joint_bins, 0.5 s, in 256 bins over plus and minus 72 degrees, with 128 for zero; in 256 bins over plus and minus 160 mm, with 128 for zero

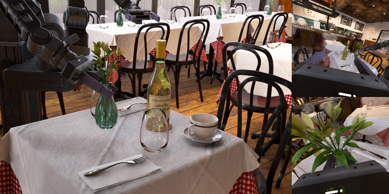R joints -23 -31 -84 127 51 20 61, 369 -570 921, 84 -11 -53, -14 -99 0, 32. L joints -65 -20 -86 137 60 58 45, 416 109 1060, 37 -92 -7, -93 -37 -1, 110. Torso joints 493. Camera 550 -1591 1261, -7 94 -32, 100 8 3

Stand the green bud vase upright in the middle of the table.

105 121 121 134 131 113 120 36 128 128 128 128 128 128 128 255 128
